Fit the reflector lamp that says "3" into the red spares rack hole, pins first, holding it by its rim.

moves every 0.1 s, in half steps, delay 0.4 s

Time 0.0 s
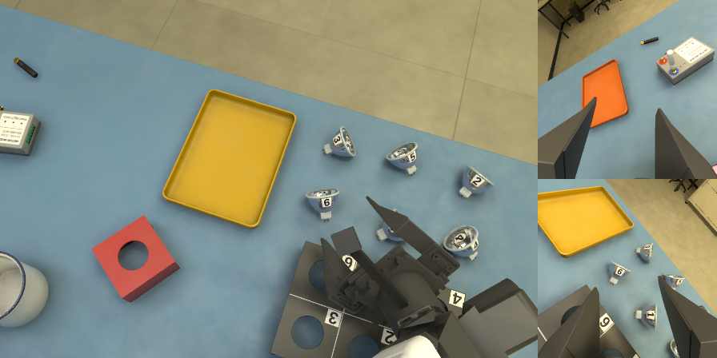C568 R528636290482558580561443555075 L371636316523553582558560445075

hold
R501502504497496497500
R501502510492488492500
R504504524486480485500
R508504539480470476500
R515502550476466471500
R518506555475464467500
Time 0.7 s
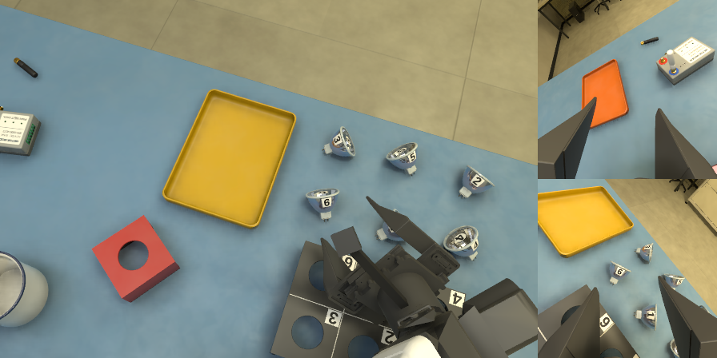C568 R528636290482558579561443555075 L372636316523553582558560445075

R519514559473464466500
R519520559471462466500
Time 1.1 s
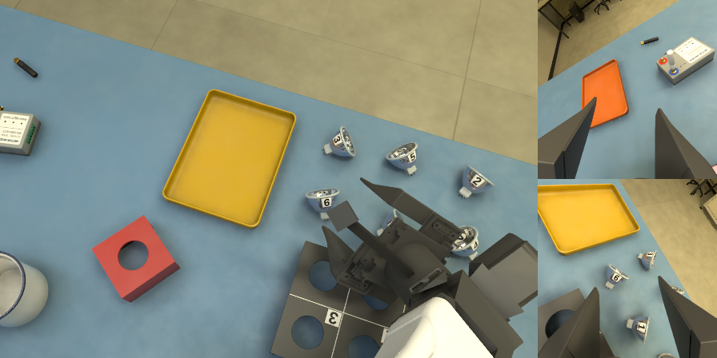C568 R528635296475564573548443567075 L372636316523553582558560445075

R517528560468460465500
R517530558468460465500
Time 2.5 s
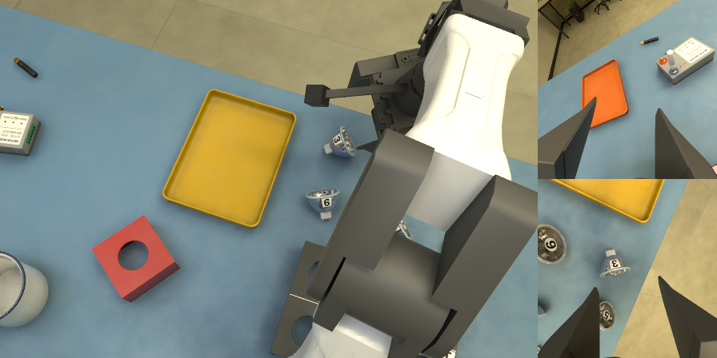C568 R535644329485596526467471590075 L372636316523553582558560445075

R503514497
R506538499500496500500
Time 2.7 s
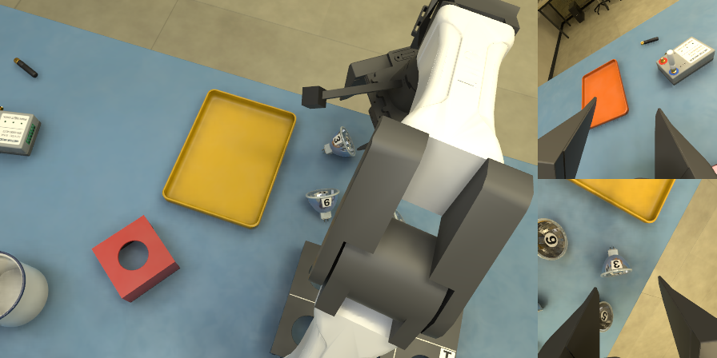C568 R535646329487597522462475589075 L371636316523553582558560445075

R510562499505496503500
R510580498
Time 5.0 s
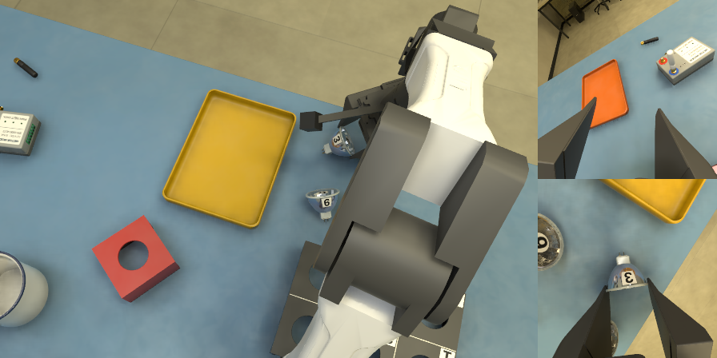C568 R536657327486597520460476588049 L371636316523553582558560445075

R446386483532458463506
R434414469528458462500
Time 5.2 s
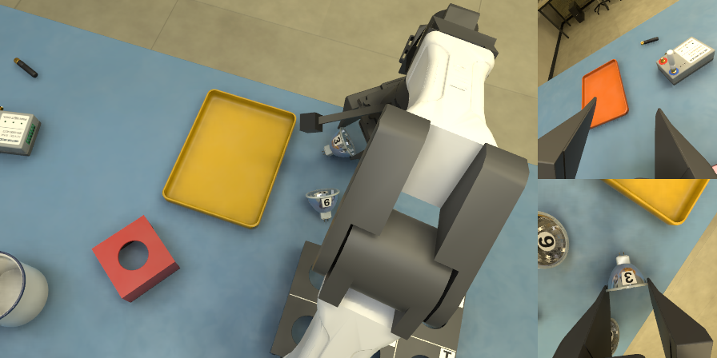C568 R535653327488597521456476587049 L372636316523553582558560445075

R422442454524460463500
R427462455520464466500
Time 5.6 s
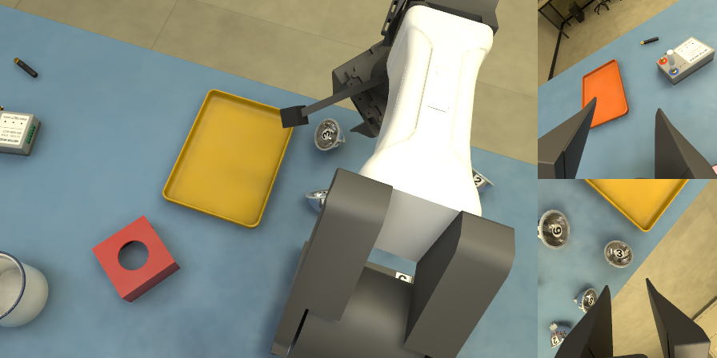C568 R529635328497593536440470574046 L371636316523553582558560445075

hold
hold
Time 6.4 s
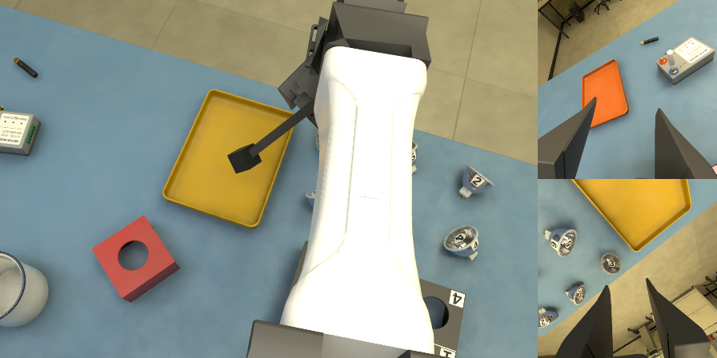C568 R517629321502590544424473559046 L371636316523553582558560445075

R529548532493556489500
R533548539495564487500
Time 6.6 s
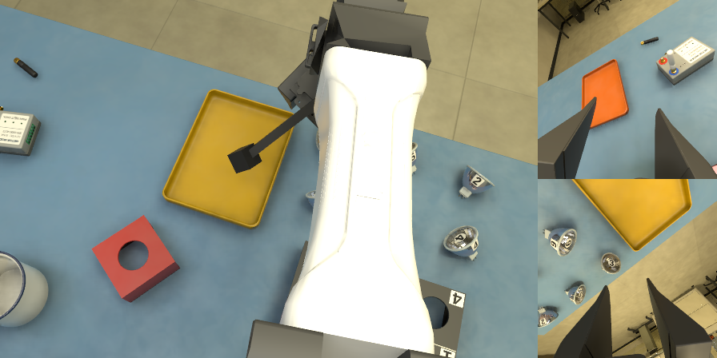C568 R517629321503590544425473560070 L372636316523553582558560445075

R537546542497566486500
R538544546499568486500
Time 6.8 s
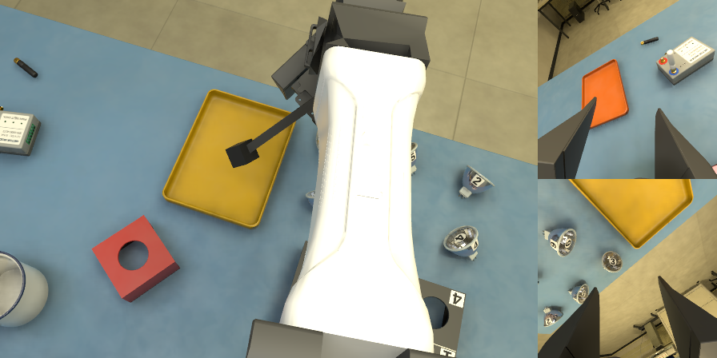C568 R518629322506590543428474564075 L372636316523553582558560445075

R542544543499570486500
R543544541498570484500
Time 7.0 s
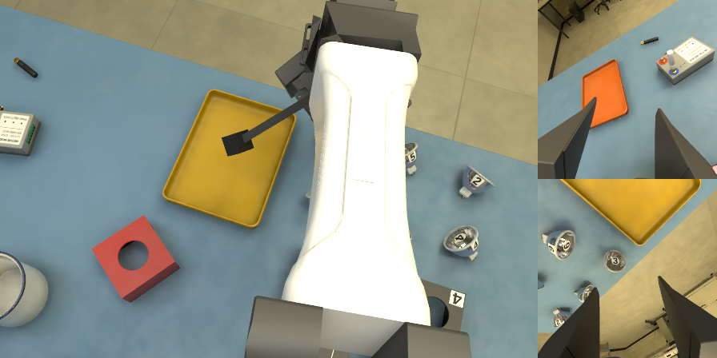C568 R520633324513591539438477575075 L371636316523553582558560445075

R541542533500570484500
R537544524498566484500
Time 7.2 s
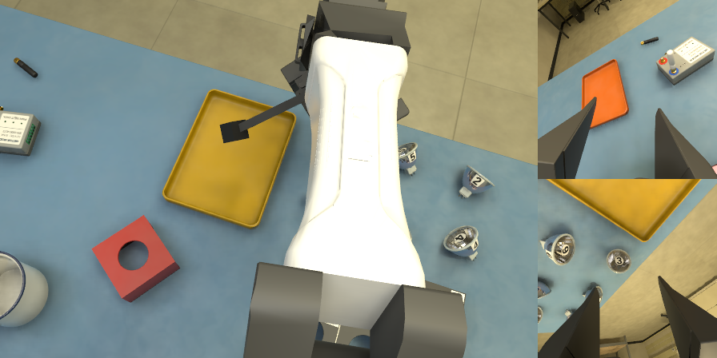C568 R521636325519592535445480581075 L372636316523553582558560445075

R524538514495550487500
R513530511
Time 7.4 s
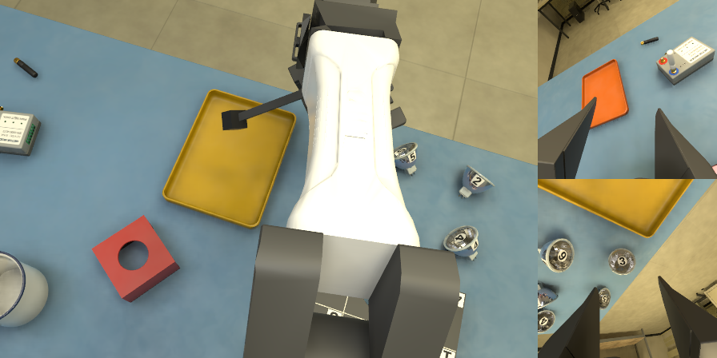C568 R523640326526592530458483589075 L371636316523553582558560445075

R506518509494518493500
R503508505497510495500
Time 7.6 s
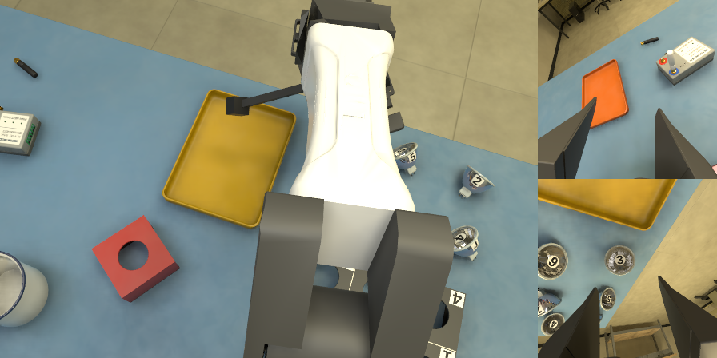C568 R526644329534591523474485595075 L371636316523553582558560445075

hold
R503502503
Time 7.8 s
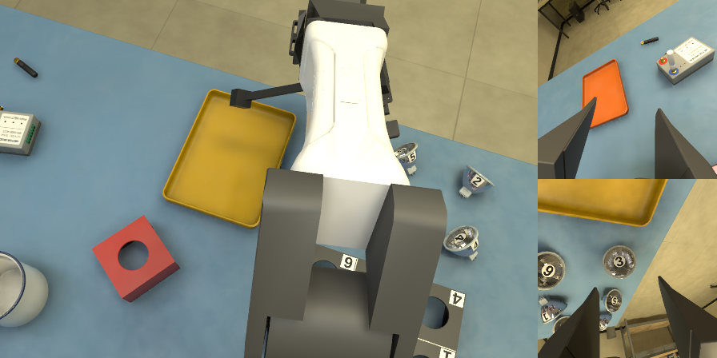C568 R528647329537591520482486597075 L371636316523553582558560445075

R501508504
R501530506500504502500
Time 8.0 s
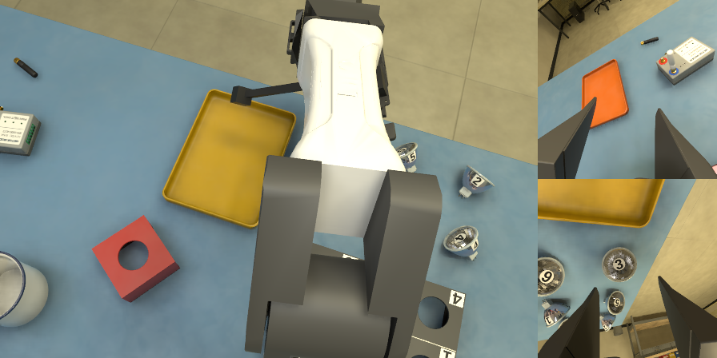C568 R528648330538591517486487598075 L372636316523553582558560445075

R500556508504506507500
R501572506502506508500
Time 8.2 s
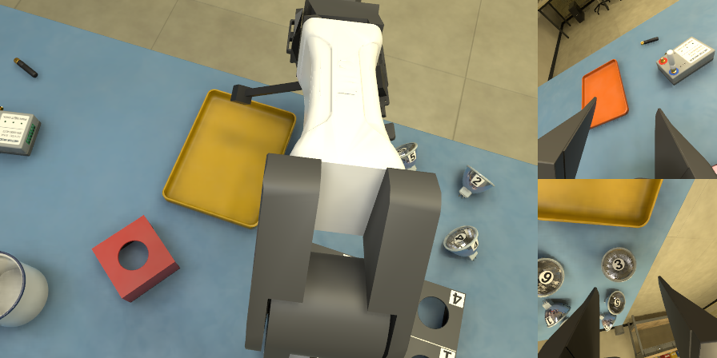C568 R528648330538591517487487598075 L371636316523553582558560445075

R500582500
R498574499496504509500
R498556500
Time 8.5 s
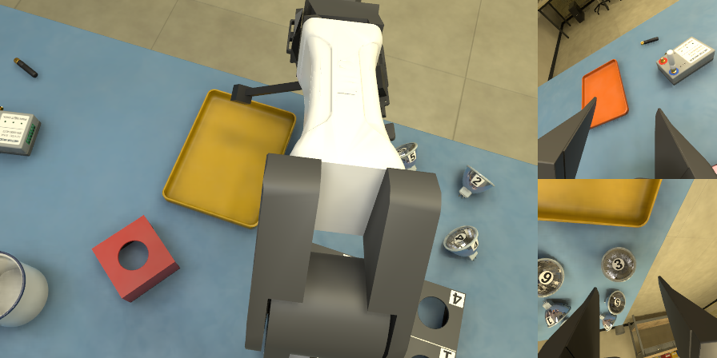C568 R528648330538591517487487598075 L372636316523553582558560445075

R500540500500504506500
R499532496
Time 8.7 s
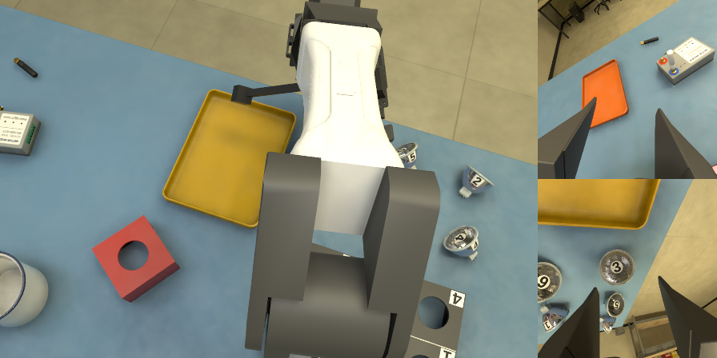C568 R528650330538591518488485598075 L371636316523553582558560445075

R499528494497504505500
hold
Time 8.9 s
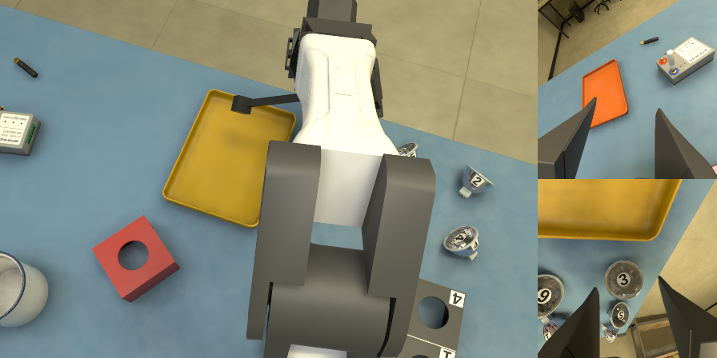C568 R528656329537591516488488599075 L372636316523553582558560445075

R499524496
hold
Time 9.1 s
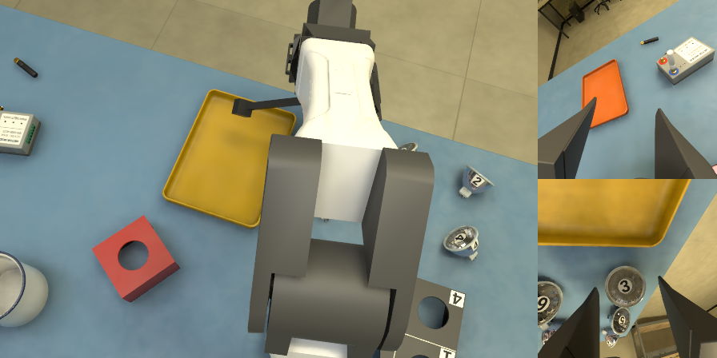C568 R528657329537591516488487598075 L372636316523553582558560445075

hold
R499526494
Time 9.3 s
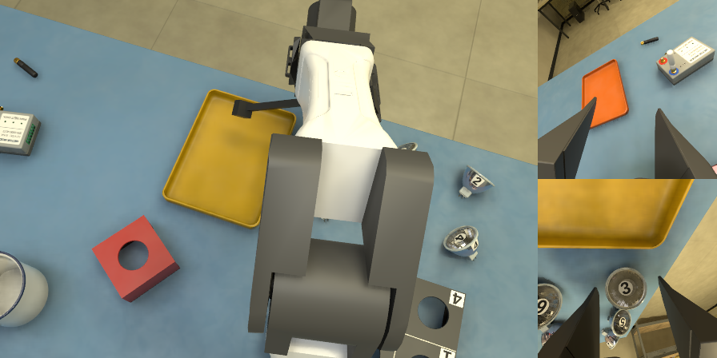C568 R528658329537591516488487598075 L371636316523553582558560445075

R499530494
hold
R498530492
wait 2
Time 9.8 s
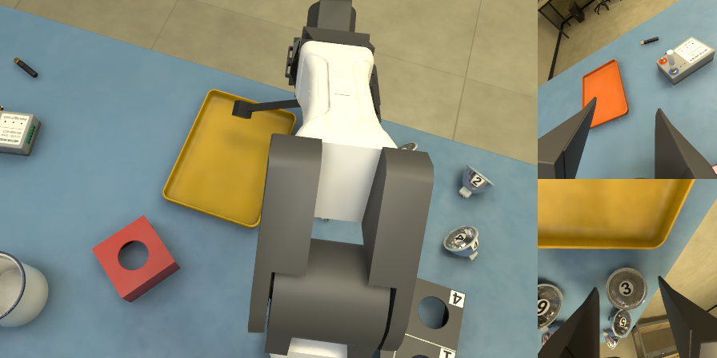C568 R528658329537591516489487598075 L371636316523553582558560445075

R497526497
R497524497497504505472
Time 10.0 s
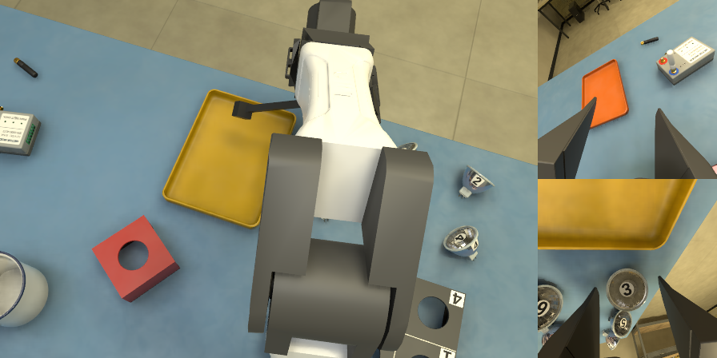C568 R528658329537591516489487599075 L371636316523553582558560445075

hold
hold
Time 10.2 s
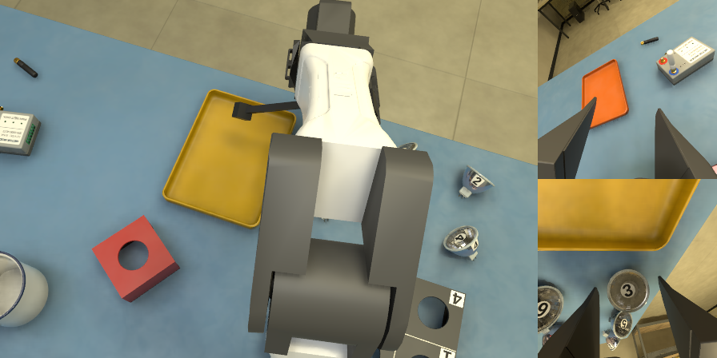C568 R528659329537592516489487599075 L371636316523553582558560445075

R497524497497502505497
hold
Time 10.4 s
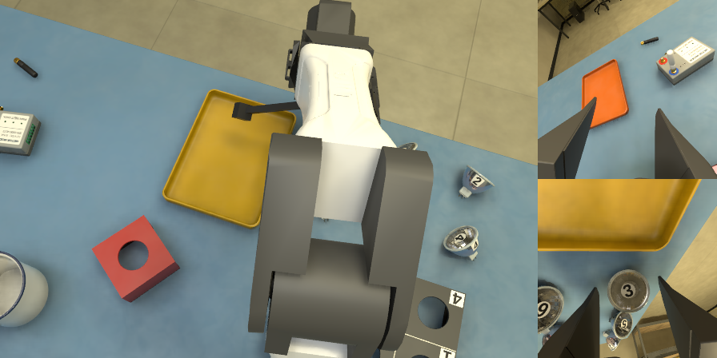C568 R528659329537591516489487599074 L371636316523553582558560445075

hold
R498484499500498508500
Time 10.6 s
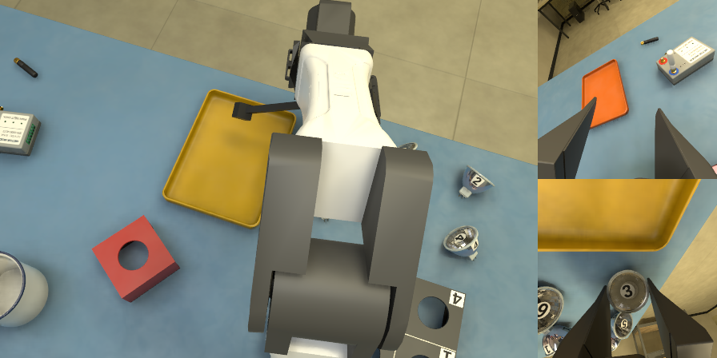C568 R528659329537592516489487599049 L371636316523553582558560445075

R496446501501496514500
R486420495498492525500
R474400486497490536500
R454396472493488547500
R430402445489484554500
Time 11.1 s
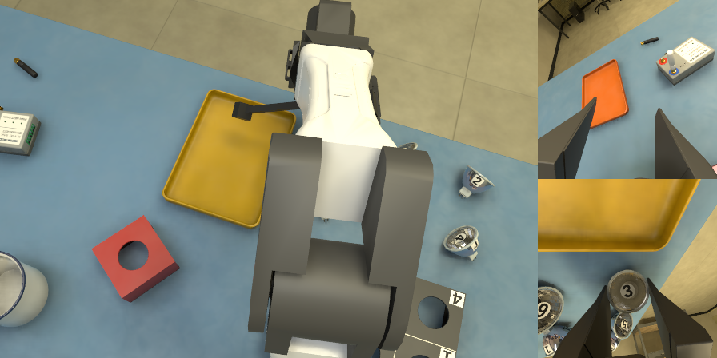C568 R528659329536592516489487599049 L371636316523553582558560445075

R403414417482482560500
R381422396479480563500
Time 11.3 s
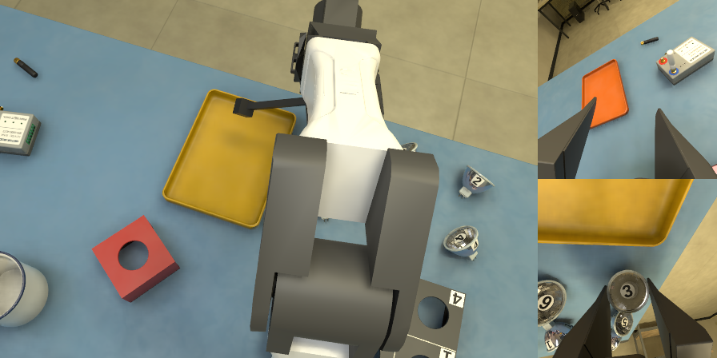C568 R528655329532593515489488599049 L371636316523553582558560445075

R365430383479482563500
R355438376479486563500
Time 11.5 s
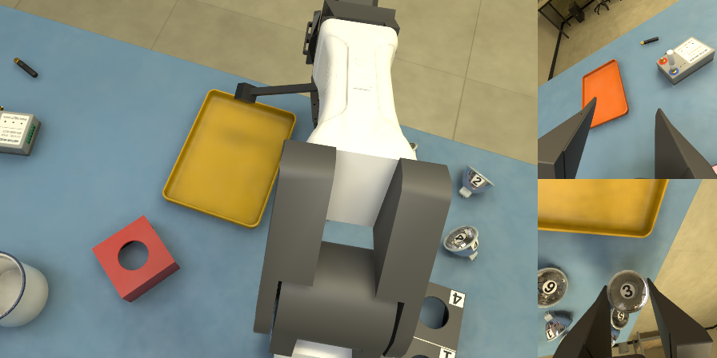C568 R525648328521597515488487598049 L371636316523553582558560445075

R349450367477488566500
R342458365475488566500
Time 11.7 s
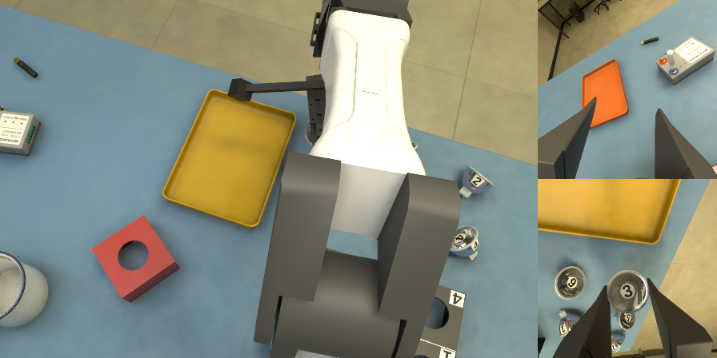C568 R521645324512599512486490599049 L371636316523553582558560445075

R342462375478492569500
R343460385484494568500
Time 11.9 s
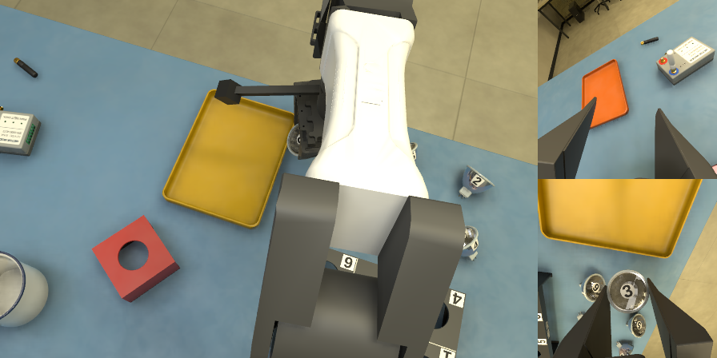C568 R513641318499600508484492598049 L372636316523553582558560445075

R344460395489496569500
R350460406490496568500
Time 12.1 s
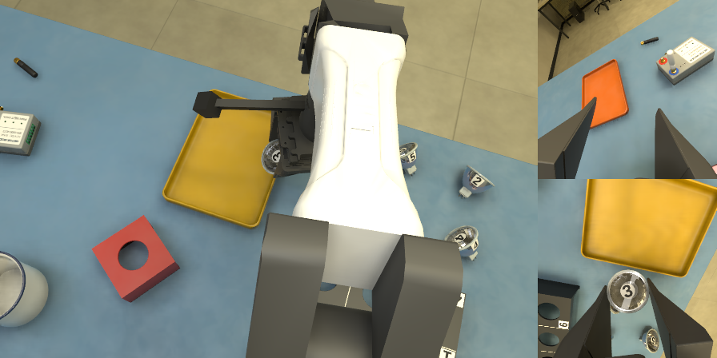C568 R504639309486599503481495598049 L371636316523553582558560445075

R382470425493496553500
R418482446497498536500
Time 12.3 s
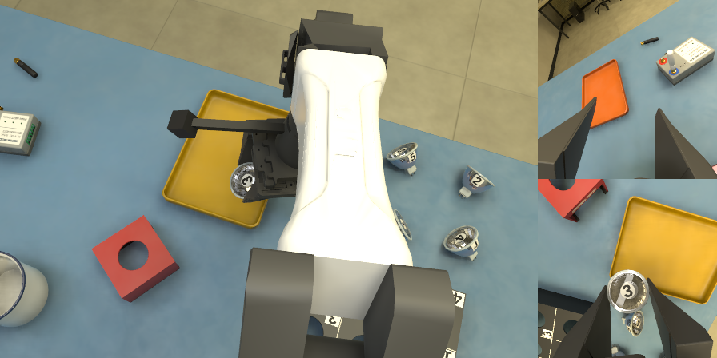C568 R491637298469595495478498598049 L371636316523553582558560445075

R452488473502500522500
hold
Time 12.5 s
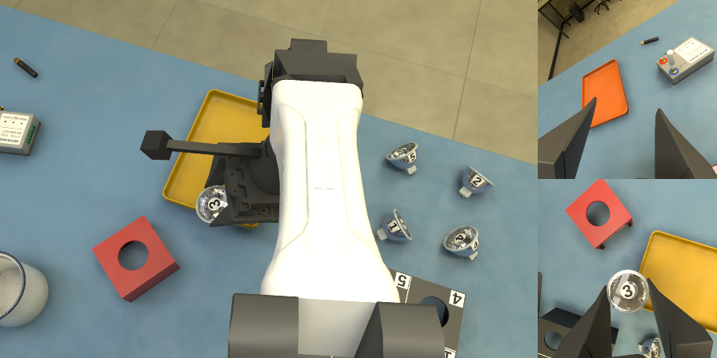C568 R483636291459591491476499597049 L371636316523553582558560445075

hold
R488492501
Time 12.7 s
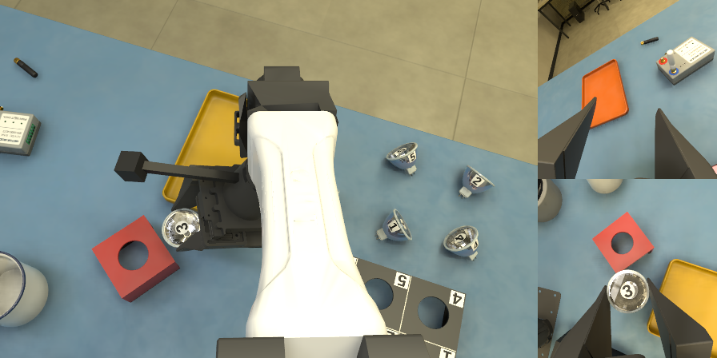C568 R474635283448584486474500597049 L372636316523553582558560445075

R486494501504502507500
R463500507501508506500
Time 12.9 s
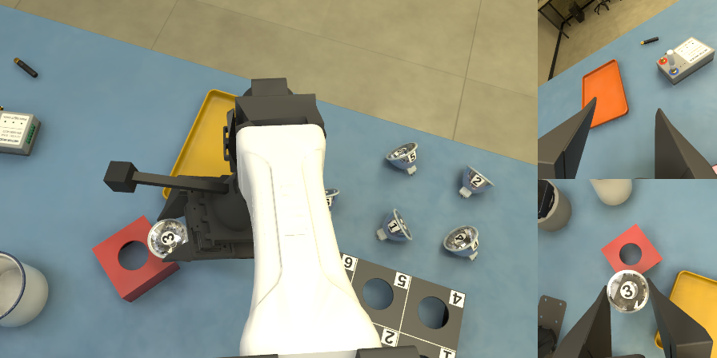C568 R472635282446583485474500597049 L371636316523553582558560445075

R438506516500512506500
R413516514504510509500
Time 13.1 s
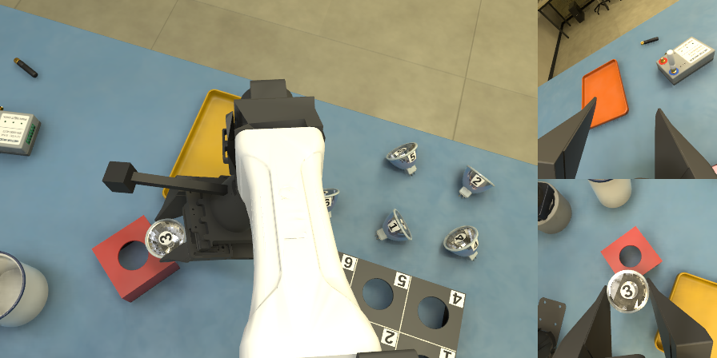C568 R472635282445582486474499597049 L371636316523553582558560445075

R406522511509506510500
R423534507513502511500
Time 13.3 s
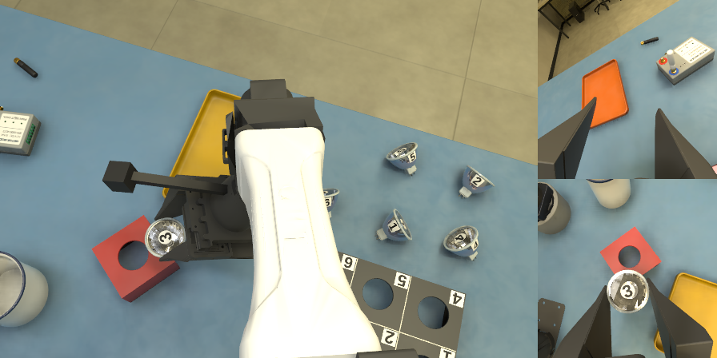C568 R472635282445582487475499597049 L371636316523553582558560445075

R449540503516498513500
R473548501511500510500
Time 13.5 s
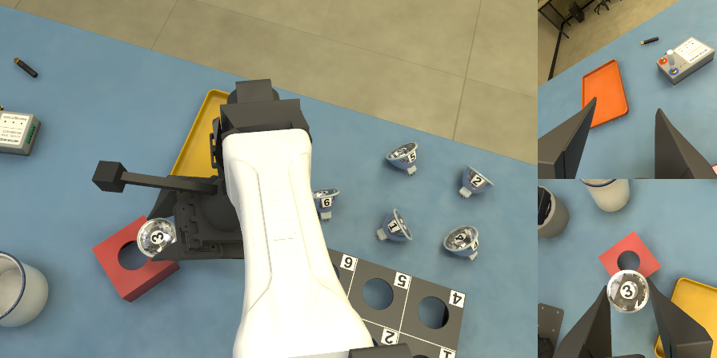C568 R466636282445582486475499597049 L372636316523553582558560445075

R488550495503500505500
R492542492497498505500
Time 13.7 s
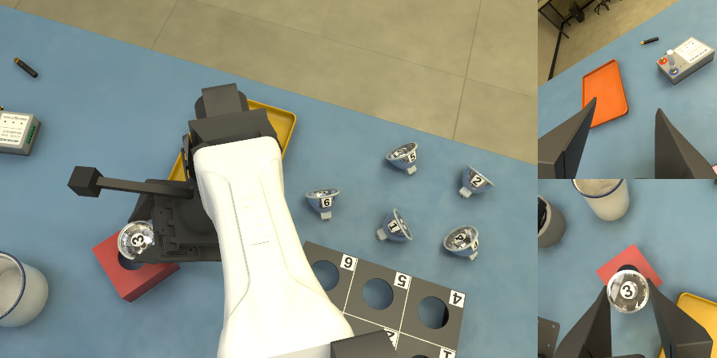C568 R461639282444582486474499597049 L372636316523553582558560445075

R493534487492498502500
R493526489
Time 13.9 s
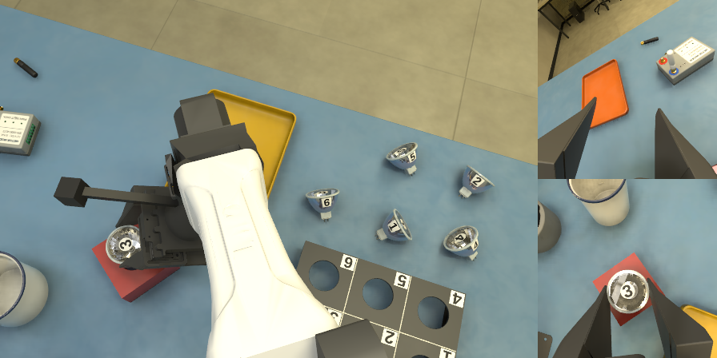C568 R458642281444582488474496596049 L371636316523553582558560445075

R493516489
hold
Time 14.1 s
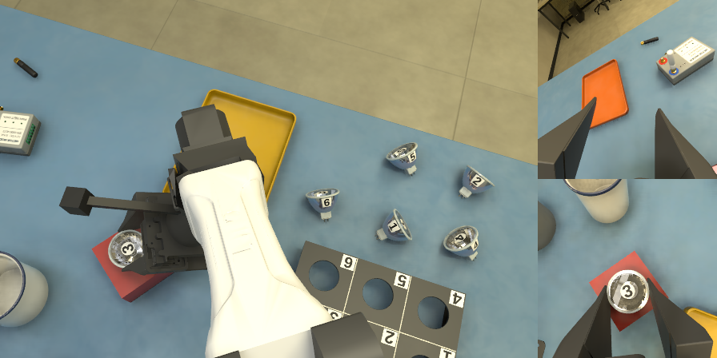C568 R458645281443582489474495596049 L371636316523553582558560445075

hold
R494510493497500503526
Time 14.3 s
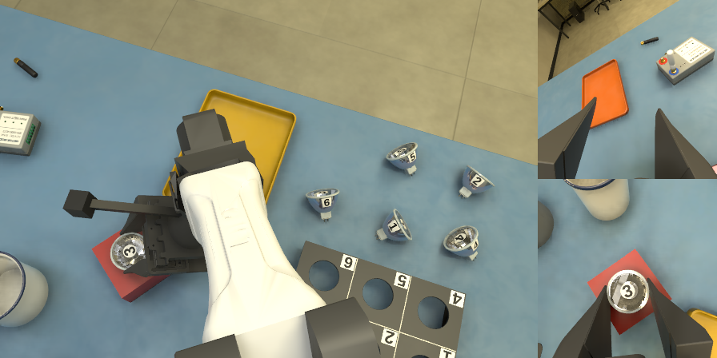C568 R458648280444582487474497596049 L371636316523553582558560445075

hold
hold
R494508491
